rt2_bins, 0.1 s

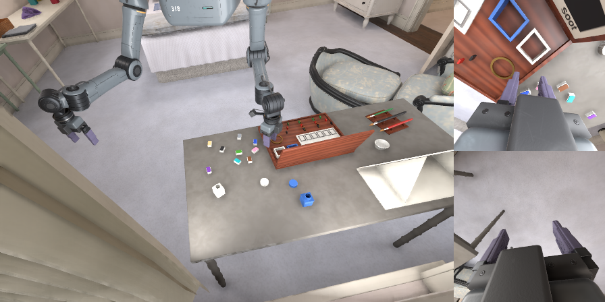R 519 -439 167, 0 0 -100, 0 -100 0, 94. L 309 350 68, 0 1 -100, 88 -47 0, 42. Base. Camera 992 375 789, -62 -22 -75, -23 97 -9

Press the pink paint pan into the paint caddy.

0 128 128 128 128 128 128 0 130 116 128 127 128 119 142 128 128 128
